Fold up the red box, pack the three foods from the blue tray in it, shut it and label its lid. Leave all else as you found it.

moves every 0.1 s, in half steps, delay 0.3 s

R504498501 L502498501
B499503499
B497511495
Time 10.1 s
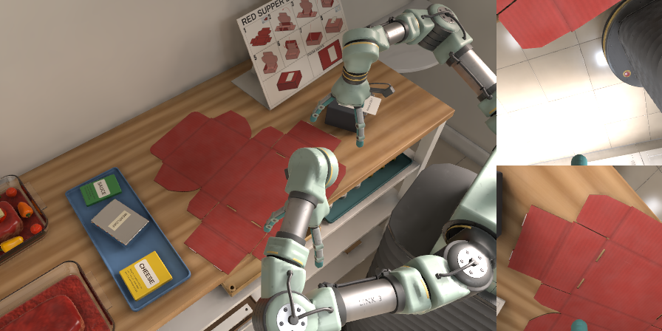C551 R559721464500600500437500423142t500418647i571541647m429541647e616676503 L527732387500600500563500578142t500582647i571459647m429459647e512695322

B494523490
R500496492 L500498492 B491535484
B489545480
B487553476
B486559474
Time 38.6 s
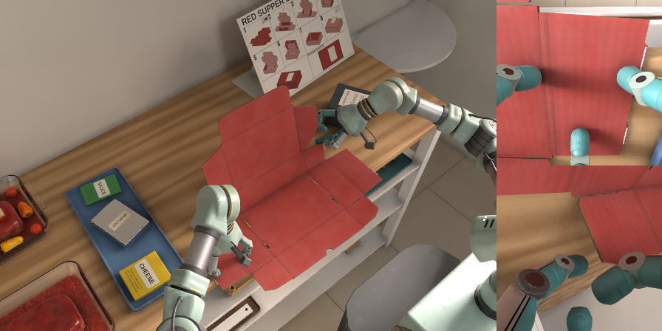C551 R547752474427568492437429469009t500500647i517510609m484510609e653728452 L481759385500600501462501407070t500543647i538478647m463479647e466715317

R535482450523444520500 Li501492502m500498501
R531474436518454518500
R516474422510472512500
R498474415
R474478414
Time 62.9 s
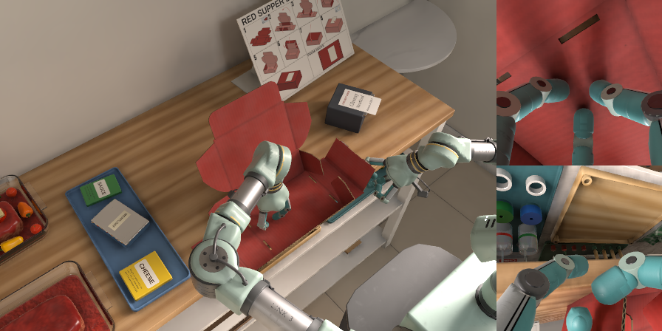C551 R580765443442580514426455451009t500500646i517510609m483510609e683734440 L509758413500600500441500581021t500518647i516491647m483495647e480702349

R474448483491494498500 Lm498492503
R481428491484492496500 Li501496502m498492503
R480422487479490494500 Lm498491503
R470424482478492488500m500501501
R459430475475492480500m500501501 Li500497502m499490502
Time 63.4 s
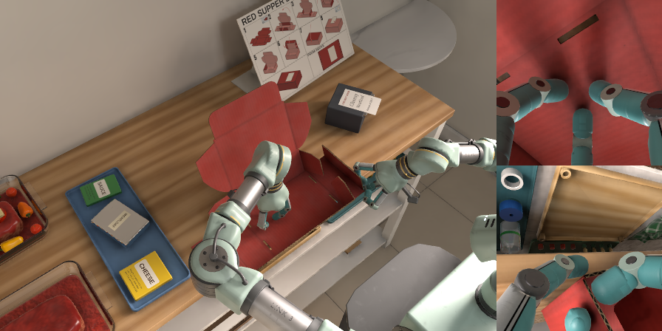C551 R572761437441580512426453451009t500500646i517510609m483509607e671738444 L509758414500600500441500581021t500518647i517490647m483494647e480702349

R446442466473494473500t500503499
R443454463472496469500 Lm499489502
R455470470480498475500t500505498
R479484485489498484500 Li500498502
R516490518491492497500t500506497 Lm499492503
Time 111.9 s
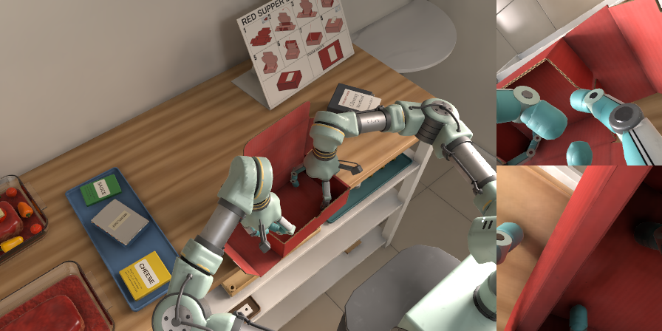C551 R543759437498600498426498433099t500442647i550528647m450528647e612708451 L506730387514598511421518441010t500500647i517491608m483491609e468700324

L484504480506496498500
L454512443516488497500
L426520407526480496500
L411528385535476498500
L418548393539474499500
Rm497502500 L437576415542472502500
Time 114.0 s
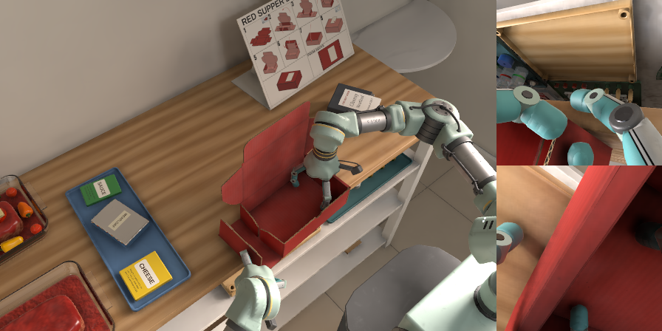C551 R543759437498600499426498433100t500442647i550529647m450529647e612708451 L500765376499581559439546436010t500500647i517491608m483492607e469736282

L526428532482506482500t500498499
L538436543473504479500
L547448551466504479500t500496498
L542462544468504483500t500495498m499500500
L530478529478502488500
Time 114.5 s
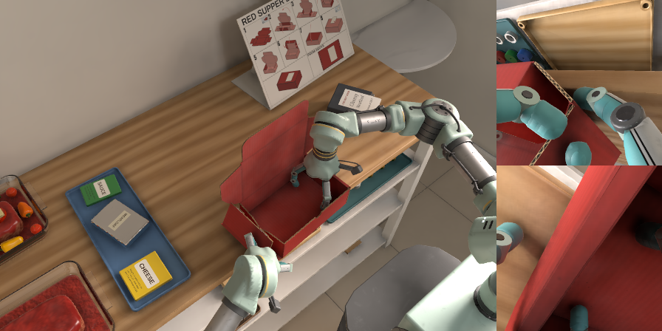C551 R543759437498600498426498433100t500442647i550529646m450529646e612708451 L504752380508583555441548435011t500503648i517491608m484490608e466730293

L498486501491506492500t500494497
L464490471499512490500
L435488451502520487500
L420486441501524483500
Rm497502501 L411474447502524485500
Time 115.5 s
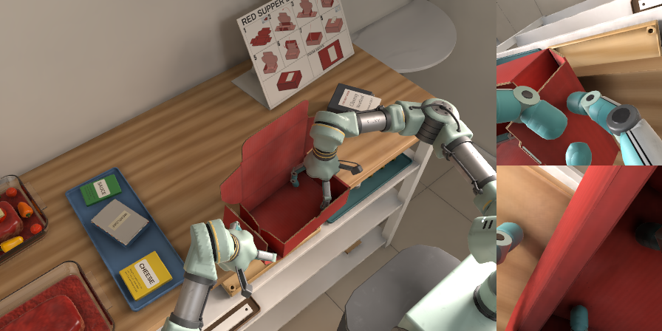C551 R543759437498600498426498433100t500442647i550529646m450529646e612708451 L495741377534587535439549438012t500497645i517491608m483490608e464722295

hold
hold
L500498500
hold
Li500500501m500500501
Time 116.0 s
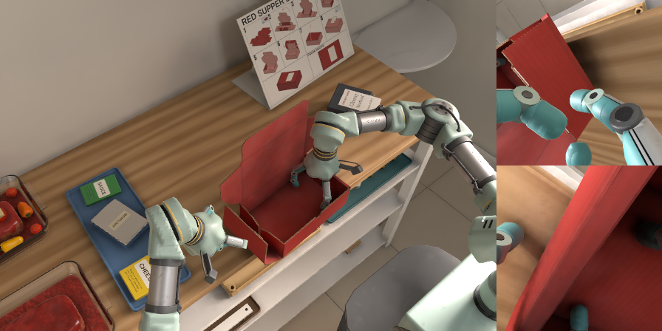C551 R543759437498600499426498433100t500442647i550529646m450529647e612708451 L483728379537587533436550442010t500500646i517491608m483490608e463712298

Lt500512504i503498511m497499511
Lt500536509i517490531m483491531
Lt500557506i540477537m460477537
Lt500561497i548472524m453473524
Lt500541494i533481508m467481508
Lt500525493i518489499m482489499
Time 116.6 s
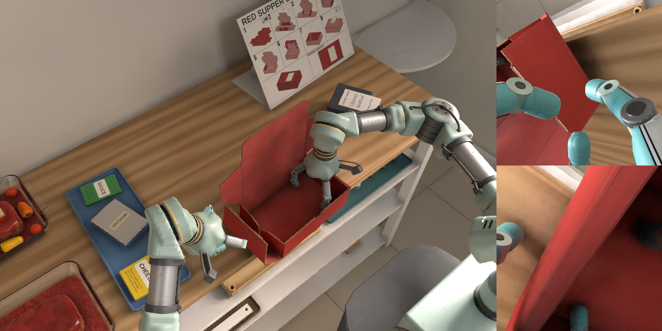C551 R543759437498600499426498433100t500442647i550529646m450529647e612708451 L482728379537587534436550442026t500515652i521488623m479488623e463712298

Ri499503501
hold
Lt500497499i497502500m503502500
L501502502503500497500t500488500i490506500m510506500
L501504502505500494500t500488499
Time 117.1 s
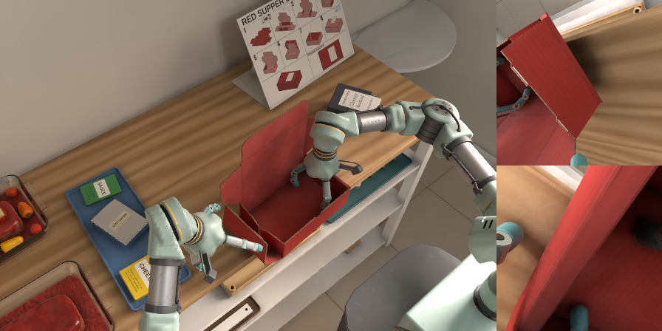C551 R543759437498600499426498433100t500442647i550529646m450529647e612708451 L482728379537587534436550442142t500581647i571459647m429459647e463712298

L501508502508500491500t500491499i492505499m509505499
L501508502507500489500t500494499i492505499m509505499
L502508501509500489500t500496500i491505500m509506500
L501508502509500489500t500495500i490506500m510506500
L502508501510500491500t500494500i490506500m511506500
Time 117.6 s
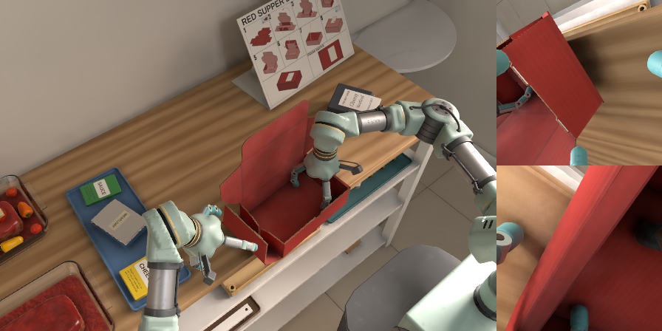C551 R543759437498600499426498433100t500442647i550529646m450529647e612708451 L482728379540584536438554443119t500567646i559466647m442466647e463713298

L501508502508500491500t500493500i490506500m510506500
L502510501508500491500t500492500i491505500m504503500
L501508502508500491500t500492500i496502500m504503500
L502510501510500491500t500491500i496502500m504502500
L501508502510500491500t500491500
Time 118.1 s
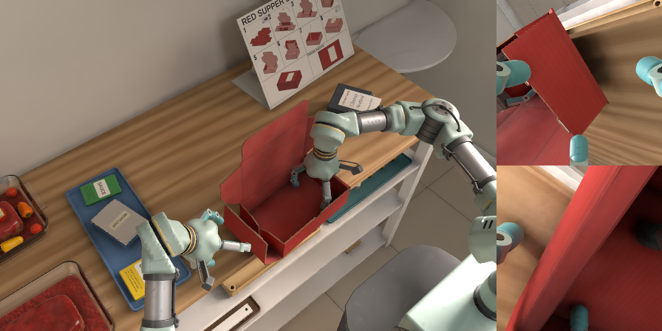C551 R543759437498600499426498433100t500442647i550529646m450529647e612708451 L483730379546579541442561447090t500558646i544475647m457475647e464718295

L502508499509500489500t500499500i493504499m507504499
L501508502507500489500t500491499i483510497m517510497
Ri499502502 L501508502507500489500t500496500i496503500m504502500
L503510503508500491500t500499500i506497501m495497501
L503512503510500491500
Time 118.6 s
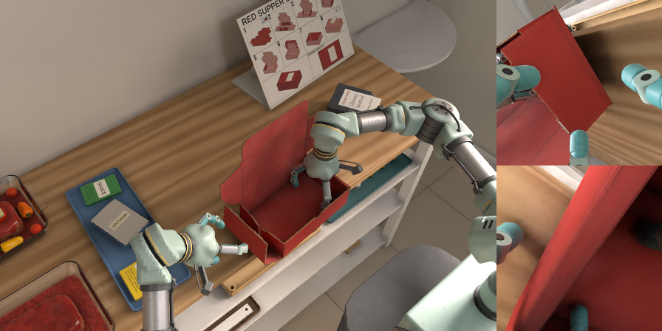C551 R543759437498600499426498433100t500442647i550529646m450529647e612708451 L483732379551573546446569451072t500547646i536479646m463479646e464722292

L506514505510500491500
Rm497503500 L506516505508500491500
L506516505506500492500
L506518507507500494500
L508518506507500494500
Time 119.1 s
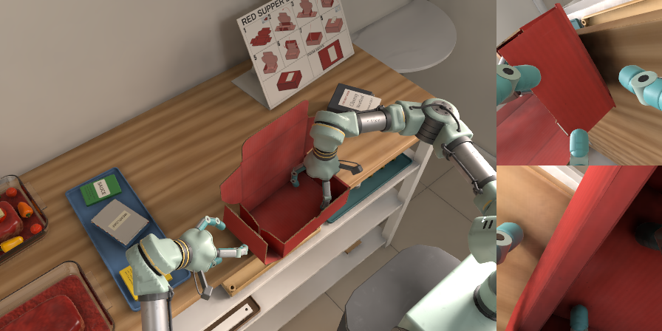C551 R543759437498600498426498433100t500442647i550529647m450529647e612708451 L483735380556566550451575456073t500545646i538478647m462478647e465726290

Ri500502501 L509518508
L511520507503500495500
L511518507503500495500
L511518507503500495500
L506512505503500497500
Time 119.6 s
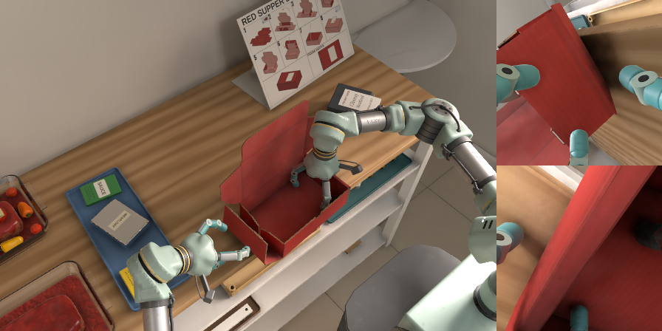C551 R543759437499600498426498433100t500442647i550529647m450529646e612708451 L485738381559561553455579459073t500545646i539478647m462478647e466730288

Ri500503501
hold
hold
L517498516
L534496530
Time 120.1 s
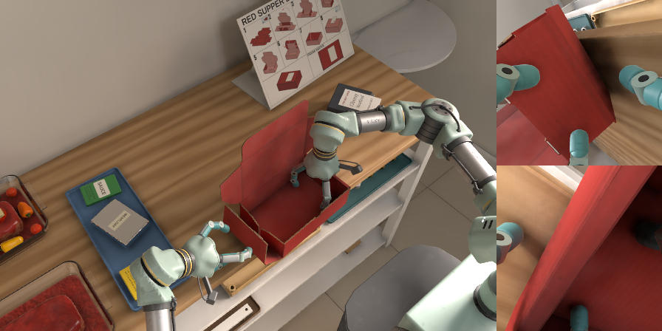C551 R543759437498600498426498433100t500442647i550529647m450529646e612708451 L486741382560559554457581460073t500545646i539478647m462478647e467733288

L548496540
L549494544502500501500
L551494543502500499500
L549494546m499499500
L551494543500500500500
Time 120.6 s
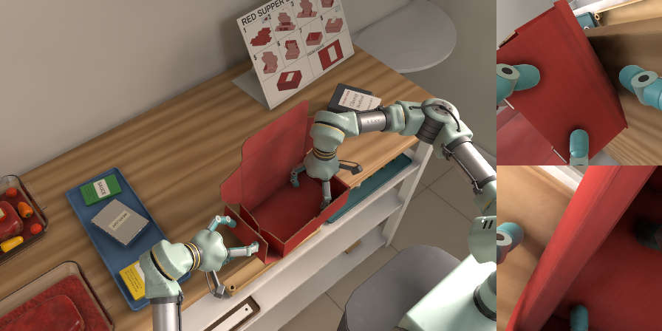C551 R543759437498600498426498433100t500442647i550529647m450529646e612708451 L491741387560559554457581460073t500545646i539478647m462478647e467734291

Ri500503500 L549492546497500503500
L549490544491500511500
L548486542484500517500
L545488539478500525500
Rm497502501 L538492537475500528500i500499500
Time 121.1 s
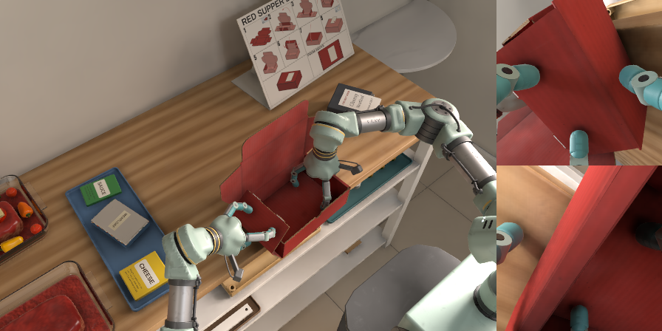C551 R543759437498600499426498433100t500442647i550529646m450529646e612708451 L500740396560559554456581460074t500545646i539478647m461477647e468737300

Ri499502502 L529500527474500531500
L520504519473498529500
L514510512473498529500t500499500
L512512511471498530500
L511514509472500531500t500499500i500501500
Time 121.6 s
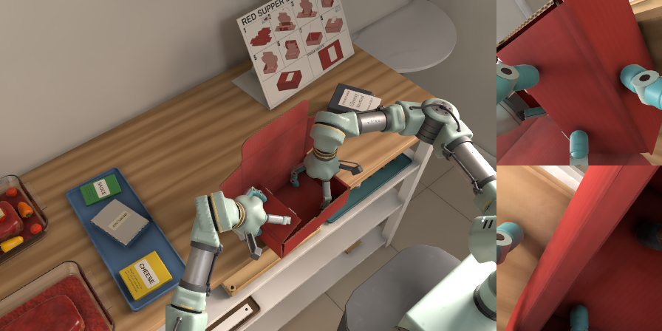C551 R543759437498600499426498433100t500442647i551529646m450529646e612708451 L508739402548577543443564449075t500546646i539477647m461477647e467728315

L511514509472500531500
L511516509474500531500t500499501
L509520508474500531500
L509522508472500531500t500499500
L506524507472500531500
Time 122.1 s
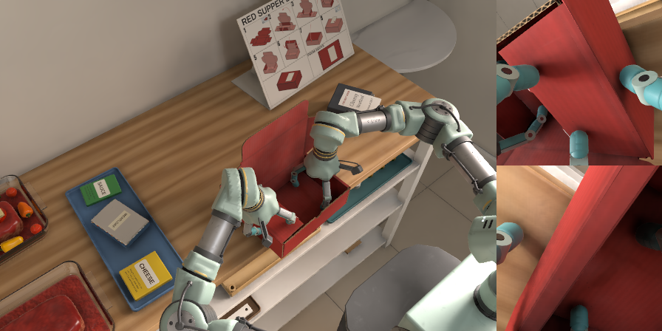C551 R543759437498600499426498433100t500442647i550529646m450529646e612708451 L510743404529592526432539438074t500545646i539478647m461477647e469716327

L508526506471500530500t500500499
Rm497502501 L506528507475500528500
L506520505481500520500
Ri500502502 L501512502
hold
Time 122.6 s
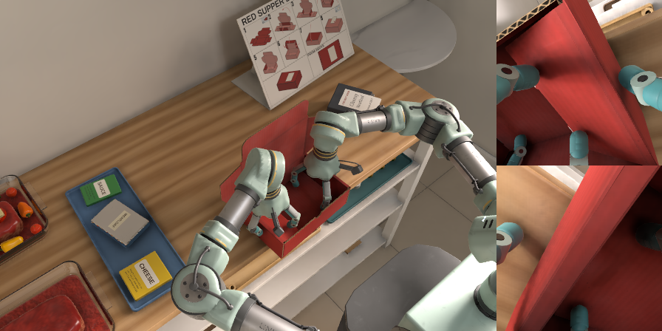C551 R543759437498600499426498433100t500442647i550529646m450529646e612708451 L511748405508599507426511433074t500545646i539478647m461477647e473706339

Ri500501502
Lt500500501
hold
L499502498501500502500t500495500i496503500m504503500
L499504498
L498508499499500502500t500499500m504503500
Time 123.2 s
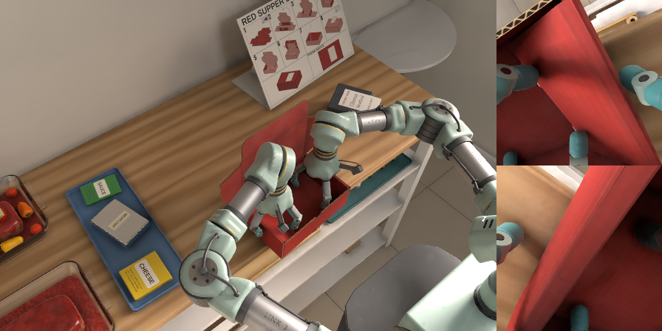C551 R543759437498600498426498433100t500442647i550529647m450529647e612708451 L511750405501600501426502433075t500545647i539477647m461477647e477702344

Ri500501501 L498510499497500503500t500501500i496503500m504503500
L498512499497500503500i496503500m504503500
L497512497497500503500i496503500m504503500
L495510497497500503500i496503500m504503500
L495510497497500503500i495503500m504503500
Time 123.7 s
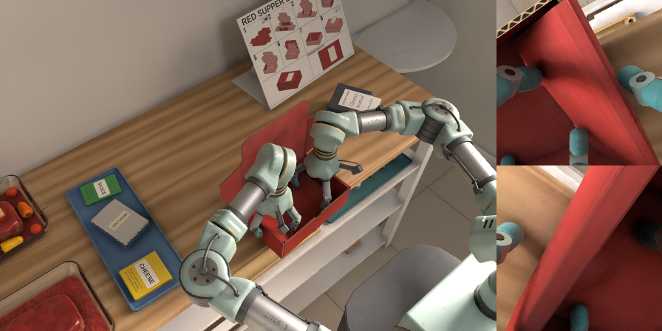C551 R543759437498600498426498433100t500442647i550529647m450529647e612708451 L511751405500600500426500433068t500544647i536479647m465479647e477703344

Rm497501501 L495510497497500503500m504503500
Rm497501500 L495510497497500503500i495503500m505503500
L495510497497500503500i495503500m505503500
Ri500500501 L495510497i495503500m505503500
L497508497499500502500i495503500m505504500
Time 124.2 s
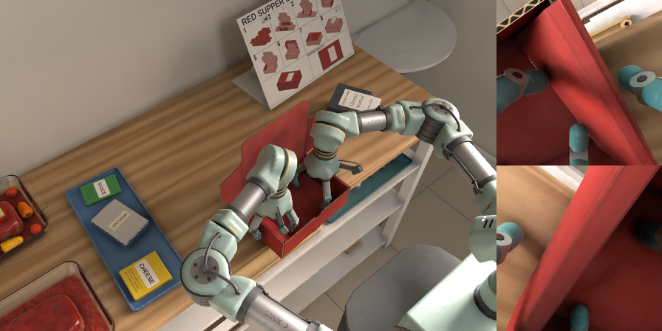C551 R543759437498600498426497433100t500442647i550529647m450529647e612708451 L510753404498600498426497433062t500544647i531482647m469482647e477703345

L497506497499500502500i495504500m505504500
L497502497i495504500m505504500
L497498497i495504499m506504499
Li494504499m506504499
Li494504499m506504499
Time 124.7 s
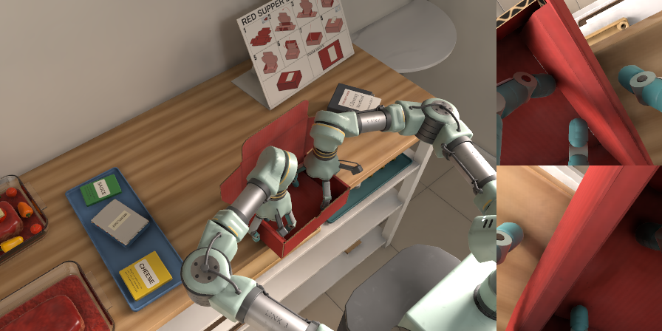C551 R543759437498600498426497433100t500442647i550529647m450529646e612708451 L509755404496600497426495433054t500544647i526484647m475485647e477703345

L499498496m505504500
L497496497i495504500m505504500
Li496504500m505504500
Ri501500501 Li495504500m506505499
Rm498501501 L497496497i494504499m506505499
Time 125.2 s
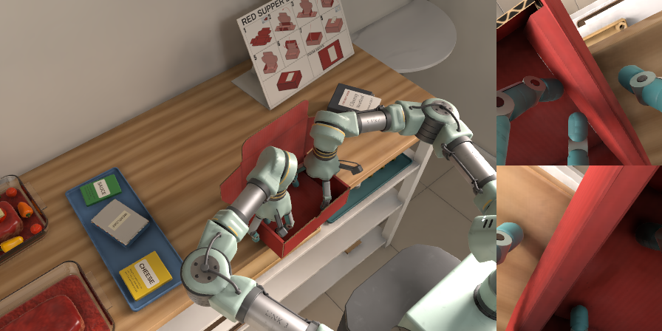C551 R543759437498600498426497433100t500442647i550529647m450529646e612708451 L509755404496600496426494433043t500544647i519488647m481488648e477703345

L497494497i494504499m506505499
L496492495i494504499m506505499
L496492495i495504500m506505499
L496490495i495505499m507506498
L494490495i494506499m507507498
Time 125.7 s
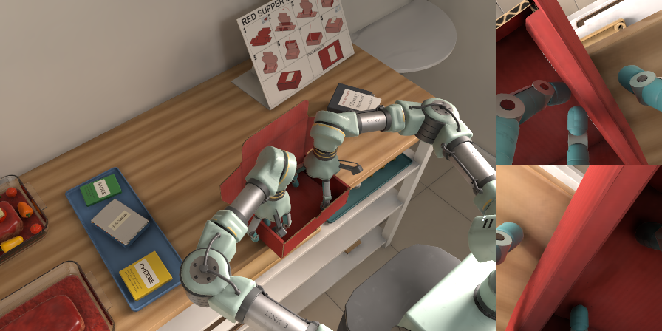C551 R543759437498600498426497433100t500442647i551529647m450529646e612708451 L508754403496600496426495433034t500544647i513491647m487491648e477703344

Ri500500501m497500501 L494492495i493507498m507507498
Lt500495499i492507495m508508495
L496498495t500483496i480515485m520515485
Lt500473492i470521474m530521473
Lt500474491i468521471m533522470
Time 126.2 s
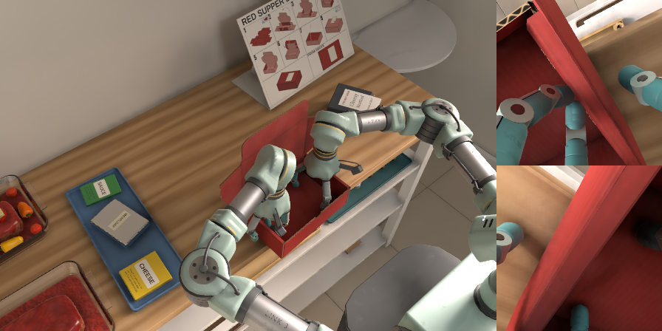C551 R543759437498600498426497433100t500442647i550530646m450529647e612708451 L508752403496600497426495433028t500544647i508492649m493492649e476701344

Ri500498501 Li468520471m533521470
Lt500480492i468520471m534520470
Rm497499501 Li467520471m534521469
Rm497498501 Lt500480492i467520470
Lm535521468
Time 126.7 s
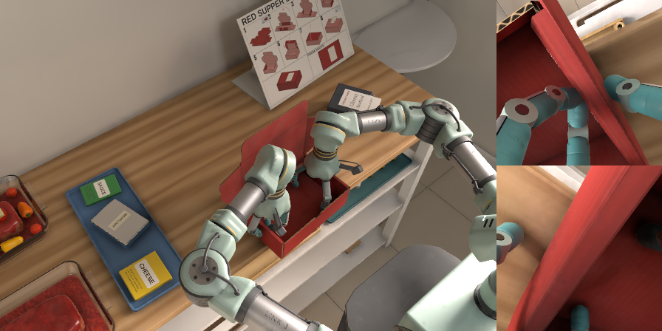C551 R543759437498600498426497433101t500442647i550530646m450530647e612708451 L508752403496600497426495433012t500530644i505496647m495496647e476701344

Ri501497501 Lt500479491i466520469
Rm498498500 L494500495
L494498493
hold
Li466521468
Ri500497502 Lt500479491
Lm536522467
Rm498498501
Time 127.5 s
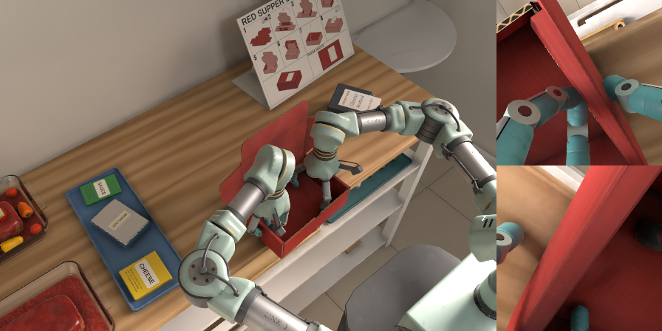C551 R543759437498600498426497433100t500442647i551530646m450530646e612708451 L508752403497600497426496433012t500529644i505496648m496496648e476701343

Li465521468
Rm498497501
Ri500496502
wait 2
L494496495
L494494495
Rm498497501
Ri501496501 Lt500479491i465522467
Lt500479491
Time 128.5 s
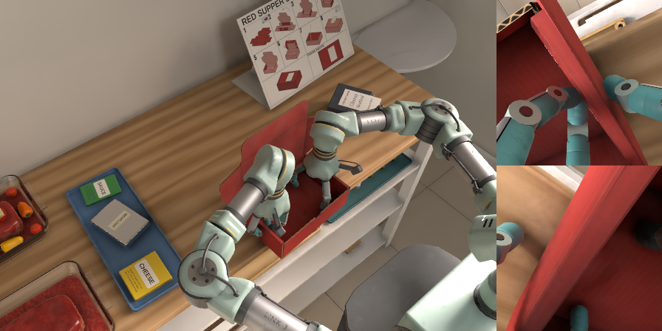C551 R543759437498600498426497433100t500442647i550529647m449529646e612708451 L508751403497600498426496433011t500529645i505496648m496496649e476701343

Lt500479491i464519468
hold
Ri500498501m498499501 L500492500m535514468
Lt500482492
hold
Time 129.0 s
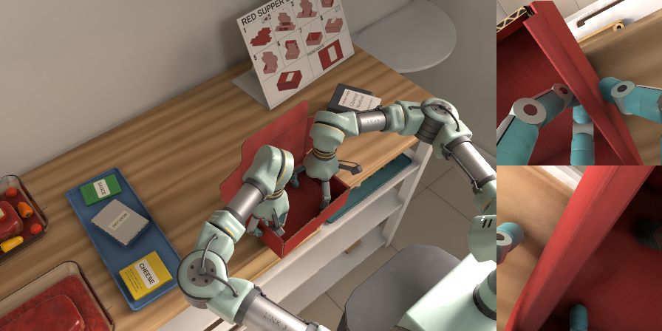C551 R542759437498600498426497433099t500442647i550528647m450528647e612708451 L507752402497600497426496433008t500525644i505503647m496504647e476701343

Lt500482491
hold
Ri500499501m498500501
hold
L502500499
L502510499
L502520499
Rm498500501 L500524500
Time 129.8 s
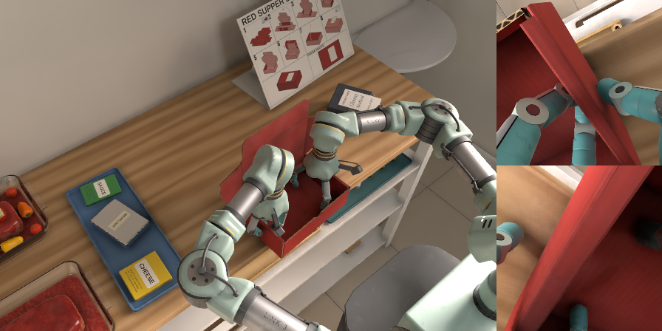C551 R542759437498600498426497433100t500442647i550529646m450528647e612708451 L507751402496600497426495433008t500524644i505504647m495504647e476701343

L500534500
L500542500
L500546500
hold
hold
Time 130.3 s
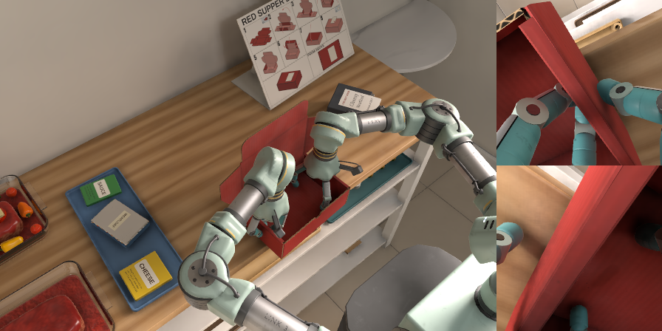C551 R543759437498600499426498433100t500442647i550529646m449529647e612708451 L507753402495600497426495433008t500524643i505504647m496504647e476702343

Ri502499501
Ri502499502m499500500
hold
hold
R502514501m499500500 L499516498
R504504501 L499508496
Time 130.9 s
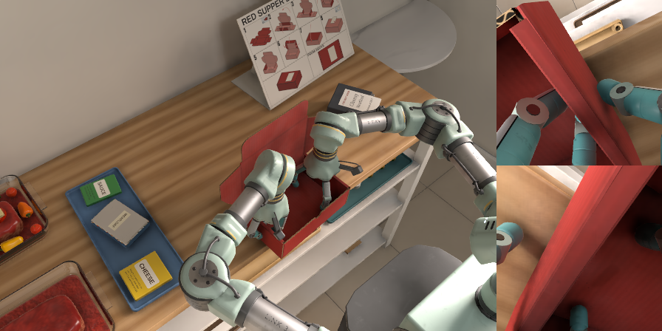C551 R543759437498600499426498433100t500442647i550529646m449529647e612708451 L507755402495600497426494433008t500524643i505504647m496504647e476703343

R502494499m500500501 L498500494
R501488502 L495494497
R491486513 L484494511500502500500
R479488527504502499500i500499499m500499500 L473494527500504500500
R470490538502504499500i499500499 L465496542
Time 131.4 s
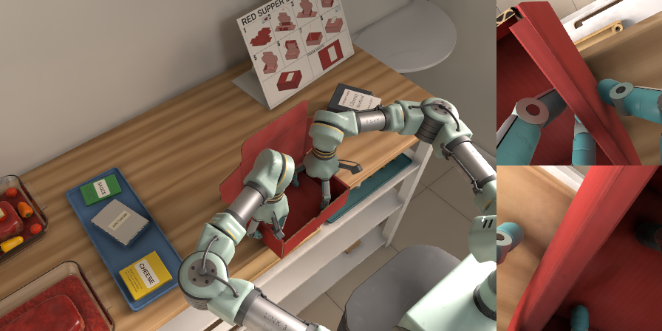C551 R543759437499600498425499433101t500442647i551530648m449530647e612708451 L507755402496600496426494433008t500524643i505504647m496504647e476703343

R465494544500506500500i499501499 L461496549500504500500
R464496546501506502500 L459498552500506500500
R464498548501506502500m500500499 L459498552
R464498548 L459498550501506502500
R464498548502506499500 L459498550
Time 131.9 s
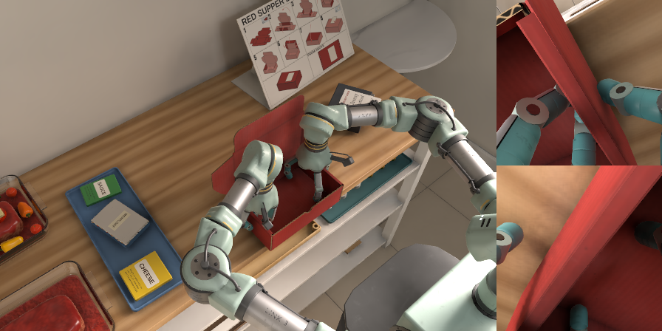C551 R537757444500600499424500435100t500442647i551528647m449529647e608705450 L500755409496600496425495435008t500524643i505504647m496504647e477701345

R464498546502506499500 L459498550501506502500
R465498544 L462498549
R476498530501504502500 L473498535
L487498519501502502500
hold
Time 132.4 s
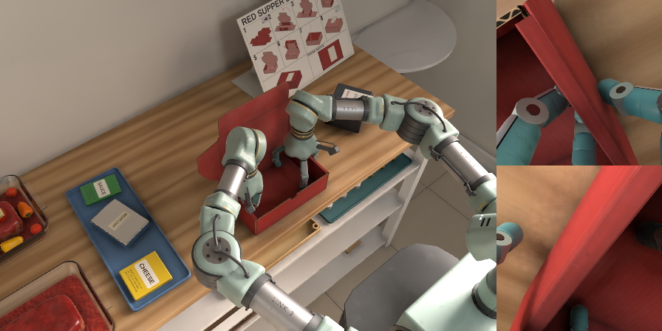C551 R531757453500600500422500438100t500442647i550529647m450529646e601703446 L492755419496600496422495437008t500524643i505504647m496504647e482700352

L501496498
hold
hold
hold
hold
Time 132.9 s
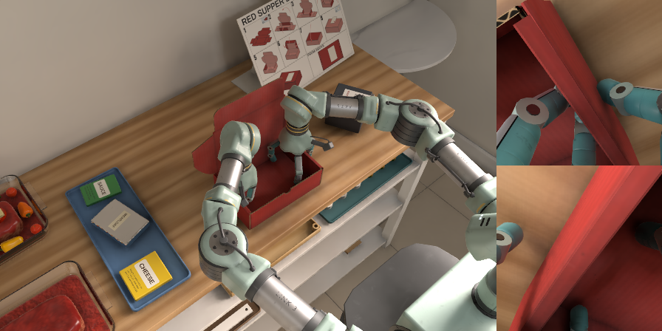C551 R527757457500600500421500439100t500442647i550529647m450529646e597703445 L489755424496600497421494439008t500524643i505504647m496504647e485699355

L503498497
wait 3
R506472500t500504500i497499499m504498500 L503498497500500500500t500486495i472512478m528512478
R508448500t500512500i490495499m511494500 Lt500495498i489504494m511504494
R511426501500502500500i490494500m511494500 Lt500501500i501500500m499500500
R513422500499502498500t500508500i489494500m511494500 L501492498t500502500i502499500m499499500
R513420500t500507500i490494500m509495500 L499466496501500498500t500502500i502499499m498499499
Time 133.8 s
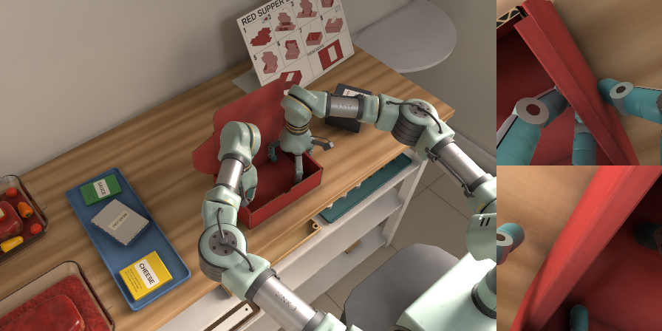C551 R527756457500600500421500439095t500444647i548528647m452528646e597703445 L489755424496600497421494439009t500525644i505504647m495504647e485699355

R515422502t500504500i496497500m504498500 L495436497503502497500t500503500i503498499m497498499
R525438507500502500500t500505500i496497500m504498500 L493412496505502494500t500515501i514488499m486489499
R536458514t500505500 L492406494505504494500t500524502i525481500m472479499
R543482518t500507499i491495498m509495498 L481426487t500518502i523482500m477482500
R541500519t500502500i499500500m501499500 L469452480503502497500t500507501i514488500
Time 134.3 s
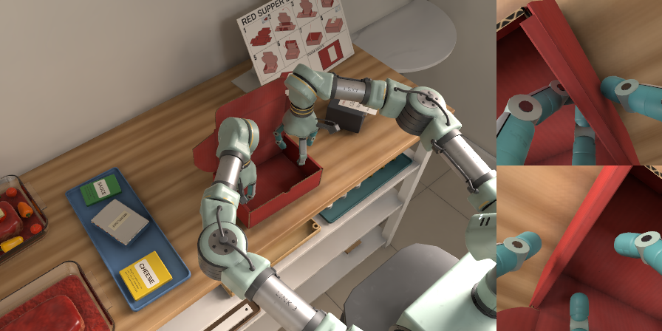C551 R530740458500600500420500440066t500457647i535520646m465520646e598692444 L488749424497600498421496439015t500529644i509502647m492502647e485697355

R529516512 L467488481t500498501m495495500
R514526504 L475512485t500495501
R504528499 L489530491t500494500
R503528497 L496534495t500494500
R504520499 L501524498t500494500
